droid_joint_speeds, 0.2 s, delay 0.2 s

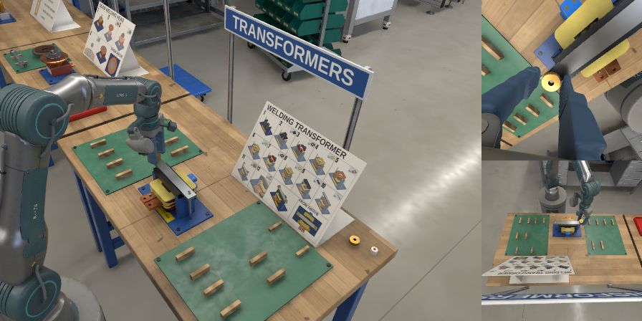R joints -30 19 96 0 65 -97, 488 263 134, 0 0 -100, -80 -60 0, 38. Torso joints 35. Base. Camera 124 -666 929, 48 61 -63, 81 -59 4

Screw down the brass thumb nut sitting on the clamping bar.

[0.05, 0.09, -0.12, 0.00, 0.05, -2.28, 0.58, 0.000, 0.000, 0.000, 0.00]
